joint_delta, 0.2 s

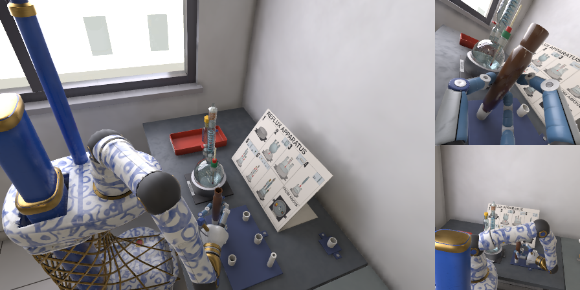R joints 70 68 8 94 51 95 -72, 382 -195 108, 49 87 -1, 87 -49 0, 37, tips 0 -30 146, 21 13 145, -21 13 145. Torso joints 532. Camera 138 -691 881, 30 69 -65, 94 -35 7

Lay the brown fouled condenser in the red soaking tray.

R500495500504500501501484t500510498i495495498m504496498
